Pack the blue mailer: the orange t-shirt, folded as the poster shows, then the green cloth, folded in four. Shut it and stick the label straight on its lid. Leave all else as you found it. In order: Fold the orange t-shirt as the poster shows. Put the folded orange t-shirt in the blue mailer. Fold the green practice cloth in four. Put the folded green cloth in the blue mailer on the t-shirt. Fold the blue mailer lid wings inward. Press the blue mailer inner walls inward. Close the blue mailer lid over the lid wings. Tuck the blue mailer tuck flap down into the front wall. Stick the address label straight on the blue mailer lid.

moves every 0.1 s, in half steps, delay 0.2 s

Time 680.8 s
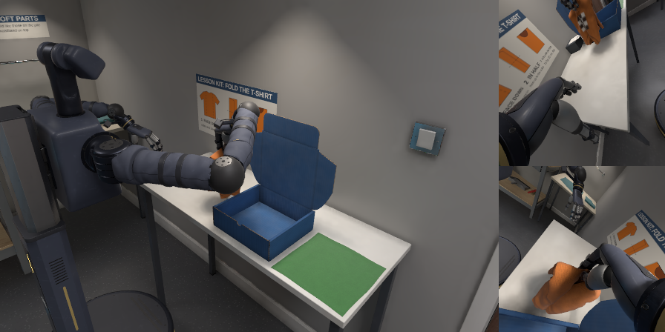C527 R480628531490599511436485575000t508550620i518557626m502560628r488550622l473551609e488602434 L388657593516599495404516521096t515512623i521394624m504394625r488393622l472399604e279609605

R544500463505496506500e492500480
R544502463505496506500e494504484
R541504462504496504500e494506484 L500500500
R540504464504496504500e495504488
R540502464504496504500
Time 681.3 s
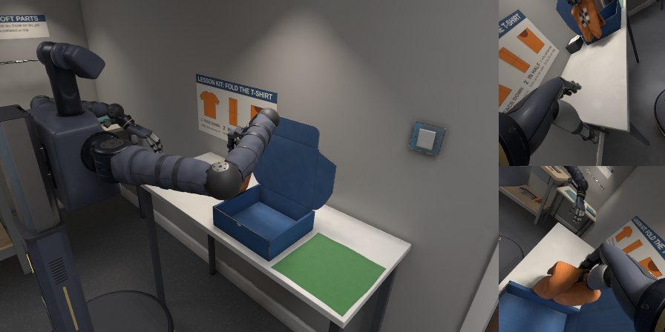C527 R492628520484597516433478571000t508550620i518557626m502560628r488549622l473551609e486603429 L388658593516599495404516521096t515512623i521394624m504394625r488393622l472399604e279609605

R537504466504498504500
R533508470504498504500
R530512470504498504500
R528514472504500504500
R528518474504500504500
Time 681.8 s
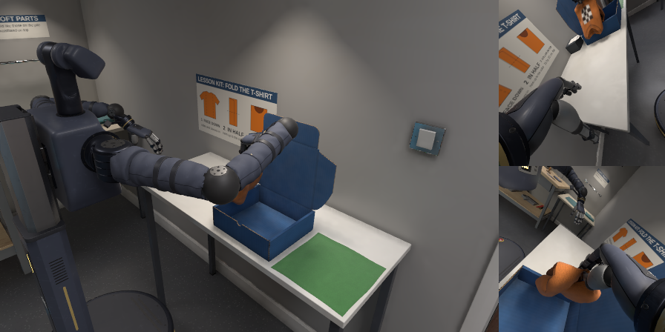C527 R502630511480596520432471568000t508550620i518557626m502560628r488549622l473551609e485604426 L388657593516599495404516521096t515512623i521394624m504394625r488393622l472399604e279609605

R527520476504500504500
R524522479503500503500
R521522478503500503500
R519520480503500503500
R519520483503500503500
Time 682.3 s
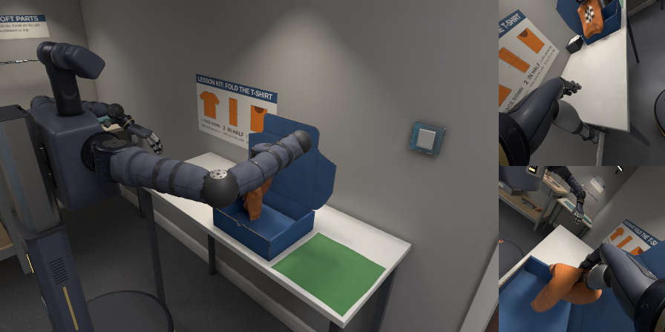C527 R509635504476594524433466566000t508550620i518557626m502560628r488549622l473551609e484606426 L388657593516599495404516521096t515512623i521394624m504394625r488393622l472399604e279609605

R516518485503500503500
R513516485503500503500
R508510490
hold
hold
